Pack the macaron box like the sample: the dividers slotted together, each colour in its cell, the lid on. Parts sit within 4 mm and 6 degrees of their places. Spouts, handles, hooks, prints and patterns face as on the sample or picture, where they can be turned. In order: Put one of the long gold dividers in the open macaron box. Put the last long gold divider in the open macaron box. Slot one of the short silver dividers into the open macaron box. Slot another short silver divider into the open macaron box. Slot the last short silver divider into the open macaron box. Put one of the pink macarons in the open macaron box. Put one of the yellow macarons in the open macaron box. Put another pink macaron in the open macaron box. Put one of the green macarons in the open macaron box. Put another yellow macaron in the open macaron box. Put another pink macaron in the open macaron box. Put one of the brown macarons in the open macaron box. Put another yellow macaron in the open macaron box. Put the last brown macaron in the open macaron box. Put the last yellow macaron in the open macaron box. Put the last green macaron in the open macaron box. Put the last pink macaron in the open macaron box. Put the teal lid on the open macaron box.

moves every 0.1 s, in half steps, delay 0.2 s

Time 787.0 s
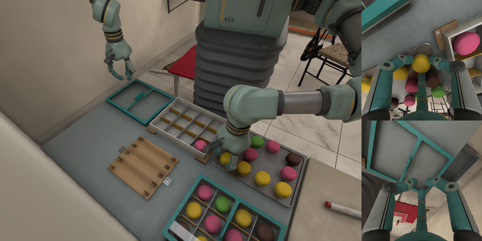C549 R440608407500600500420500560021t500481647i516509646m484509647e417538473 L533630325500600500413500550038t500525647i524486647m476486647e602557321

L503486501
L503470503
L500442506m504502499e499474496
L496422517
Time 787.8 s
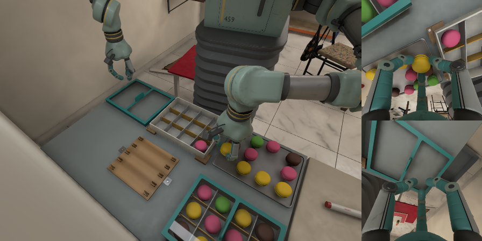C549 R440608407500600500420500560021t500481647i516509646m484509647e417538473 L530617330500600500414500551038t500525647i524486646m476486646e600550320

L458520593500510500500
L471542566
L486552537500504500500
L497550516
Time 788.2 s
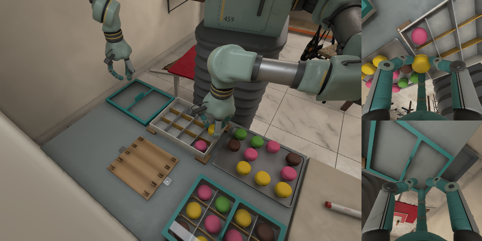C549 R440608407500600500420500560021t500481647i516509646m484509647e417538472 L523617345500600500417500556038t500525647i524486646m476486646e590551321

L502536506
L503522501
L502508499501500502500
L503502501t500498499i497501499m503502499
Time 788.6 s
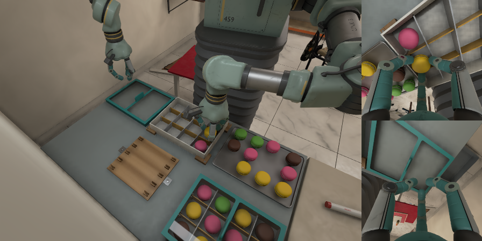C549 R440608407500600500420500560021t500481647i516509646m484509647e417538472 L521626348500600500418500557038t500525647i524486646m476486646e586557323

Lt500499500i499500500m501501500
Lt500501500i501500500m499500500
Lt500502500i502499500m498499500
Lt500503500i502499500m497498500
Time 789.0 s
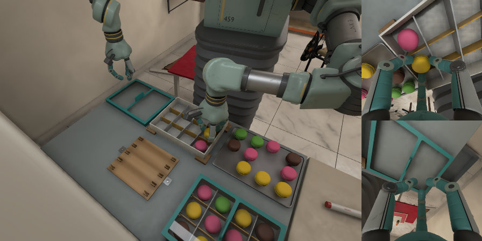C549 R440608407500600500420500560021t500481647i516509646m484509647e417538472 L521627348500600500418500557039t500525647i524485647m475486647e587558323

Lt500503500i502499500m498499500
Li501500500m498499500
Lt500502500m498499500
Lt500501500
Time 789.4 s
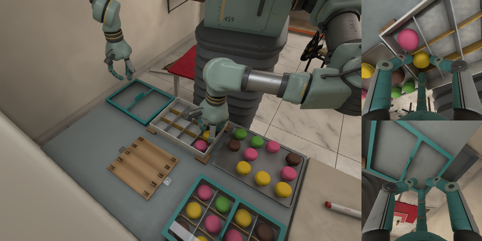C549 R440608407500600500420500560021t500481647i516509646m484509647e417538472 L521627348500600500418500557043t500528646i526485647m474485646e587558323

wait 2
L503484501i499500500
L506470498
L521452488t500501500
L543446473t500503500i502499500
L574458453e579470483
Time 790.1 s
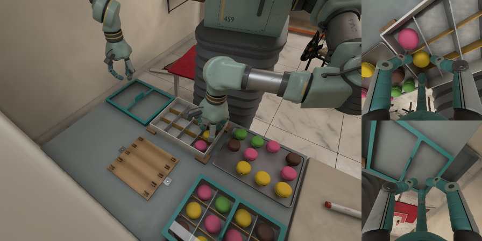C549 R440608407500600500420500560021t500481647i516509646m484509647e417538472 L521625348500600500418500557045t500529646i526485647m473484646e587557323

L601476439e608480485
L620492427e627486491
L625496423e634486499
L624498422e629484508
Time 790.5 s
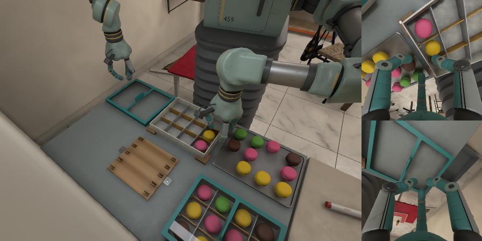C549 R440608407500600500420500560021t500481647i516509646m484509647e417538472 L534618340500600500418500557048t500532646i528484647m473484646e604551320

L621498423e625486515
L621498423
L621498423
L618498426
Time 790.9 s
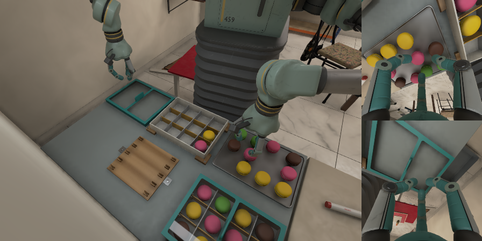C549 R440608407500600500420500560021t500481647i516509646m484509647e417538473 L552618328500600500418499557048t500532646i528484647m473484646e622549321

L607500432
L584508450
L556516466
L529520485
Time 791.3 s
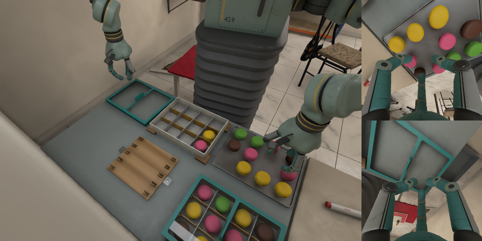C549 R440608407500600500420500560021t500481647i516509646m484509647e417538473 L574618314500600501418499557048t500532646i528484647m473484646e644546328

L512516493
hold
hold
hold
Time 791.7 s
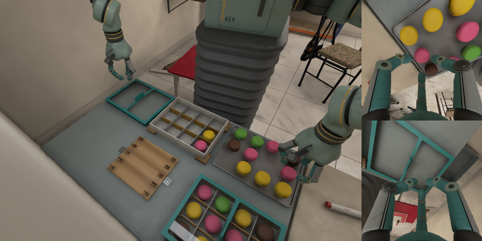C549 R440608407500600500420500560021t500481647i516509646m484509647e417538472 L579621311500600501418499557048t500532646i528484647m473484646e646547329

L501506504
L499516503
L499528503
L498534501
L501534502
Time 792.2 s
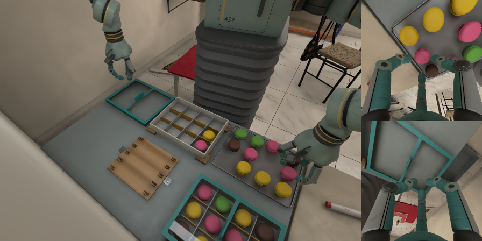C549 R440608407500600500420500560021t500481647i516509646m484509647e417538472 L579622311500600500418500557048t500532646i528484647m473484646e646548329

L503530501
L503520501
hold
L501502502
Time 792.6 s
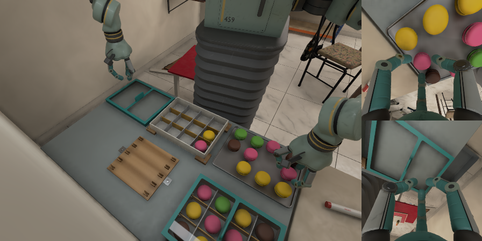C549 R440608407500600500420500560021t500481647i516509646m484509647e417538472 L579628311500600500418500557048t500532646i528484647m473484646e645551328

hold
Lt500495500i496503500m503502500
hold
Lt500495500i496503500m503502500
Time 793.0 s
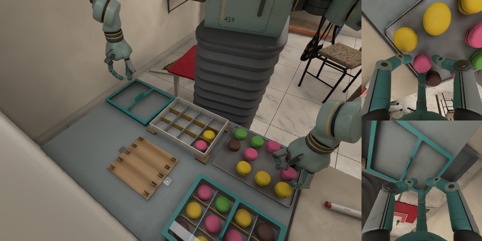C549 R440608407500600500420500560021t500481647i516509646m484509647e417538473 L579630311500600500418500557048t500532646i528484647m473484646e644552329

Lt500495500i495502500m503502500
Lt500495500i495502500m503502500
Lt500499499i498501499m501501499
Lt500498499i496503498m504502499
hold
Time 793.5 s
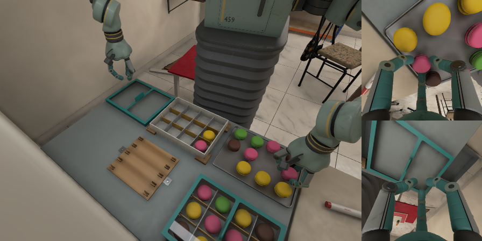C549 R440608407500600500420500560021t500481647i516509646m484509647e417538473 L579630311500600500418500557038t500526647i523486647m475486647e644552329

L503492501t500497499m504502499
L503482501
L499458503
L496432506
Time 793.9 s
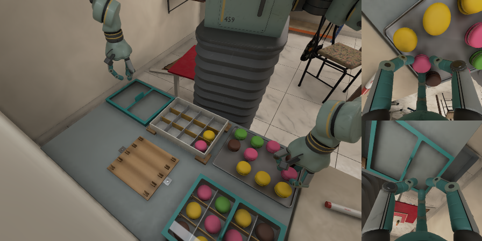C549 R440608407500600500420500560021t500481647i516509646m484509647e417538473 L579630311500600500418500557038t500527647i523487647m476486646e644552329

L477420519
L452430537
L422454555
L401476567
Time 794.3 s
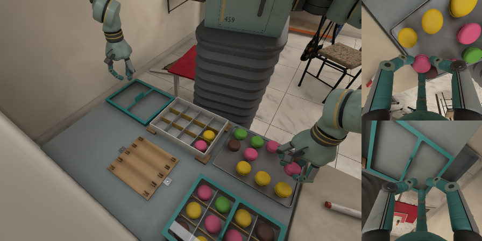C549 R440608407500600500420500560021t500481647i516509646m484509647e417538472 L578621312500600500418500557038t500526647i523487647m476486646e645547328

L391490573
L390496577
L390498577
L392498577
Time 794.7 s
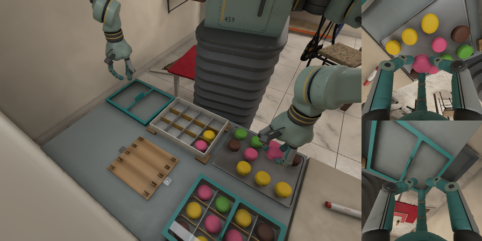C549 R440608407500600500420500560021t500481647i516509646m484509647e417538472 L563615321500600500418500557038t500526646i523487647m476486646e632546323

L390498577
L392498577
L390498577
L392498577
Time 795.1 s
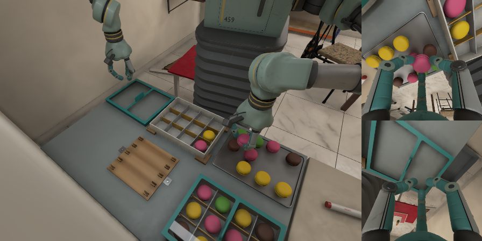C549 R440608407500600500420500560021t500481647i516509646m484509647e417538473 L541615336500600500418500557038t500526646i523487647m476486646e606549320

L391500575
L395500573e374516530
L409514564e389528535
L431532549
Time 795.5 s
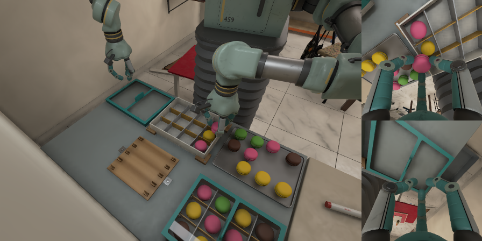C549 R440608407500600500420500560021t500481647i516509646m484509647e417538472 L524615347500600500418500557038t500526646i523487647m476486646e589550321

L461550532
L482552515
L498544505
L503528501
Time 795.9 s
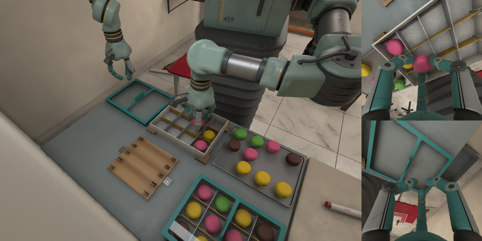C549 R440608407500600500420500560021t500481647i516509646m484509647e417538472 L510620356500600500418500557038t500526647i523487647m476486646e574555326

hold
L503502501
Lt500499499i498501499m502501499
L503498501t500501500i499500500m500501500
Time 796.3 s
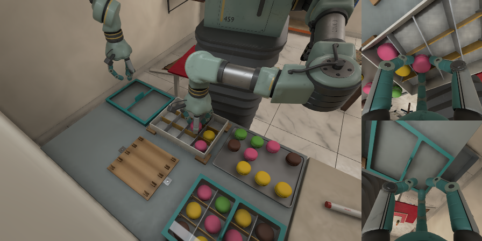C549 R440608407500600500420500560021t500481647i516509646m484509647e417538472 L510626356500600500418500557038t500526646i523487647m476486646e573559327

Lt500502500i501499500m499499500
Lt500503500i503499500m497498500
hold
Li502499500
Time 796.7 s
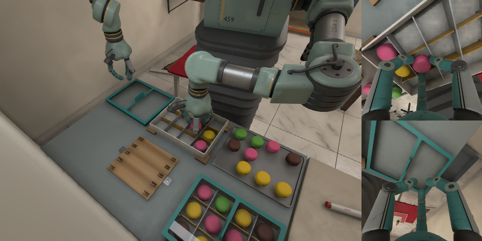C549 R440608407500600500420500560021t500481647i516509646m484509647e417538472 L509627356500600500418500557040t500528646i524486647m475486647e573559327

L503498501
hold
hold
L504492492494500513500
L505486485488500524500m498499501
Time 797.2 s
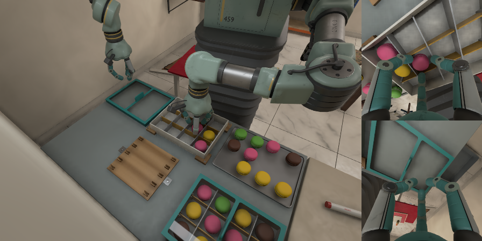C549 R440608407500600500420500560021t500481647i516509646m484509647e417538472 L509627356500600500418500557044t500530646i526485647m474485646e573559327

L507490485488500524500m499500500
L505500492m501501500
Lm501501500
hold
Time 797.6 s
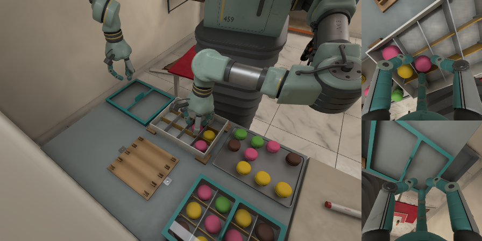C549 R440608407500600500420500560021t500481647i516509646m484509647e417538472 L509625354490599495418495557045t500530646i526485647m472484647e578559326

L498498501
L496498501
L496498500
L496498500501500502500
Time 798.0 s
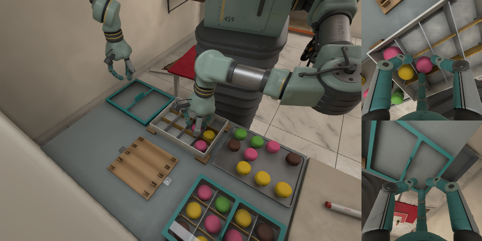C549 R440608407500600500420500560021t500481647i516509646m484509647e417538472 L509626354489599494418494557044t500530646i526485647m473485647e578560326

hold
L501496502
L501492502
L501488502
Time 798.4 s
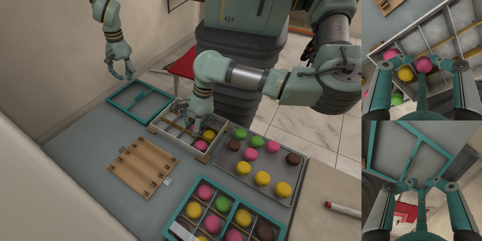C549 R440608407500600500420500560021t500481647i516509646m484509647e417538472 L508626353488599495418494557044t500530646i526485647m473485647e578560326

L503488501
hold
hold
hold
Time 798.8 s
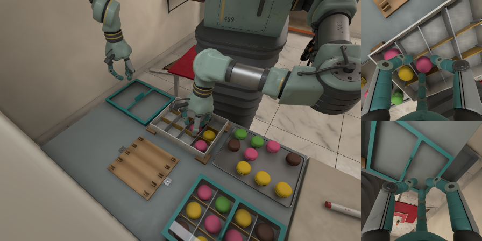C549 R440608407500600500420500560021t500481647i516509646m484509647e417538472 L508625354488599495418493557044t500530646i526485647m473485647e578560326

L503486501
L506474500
L516462498500498500500
L532460494501492497500t500502500i502499500m499499500
L559468487503484497500
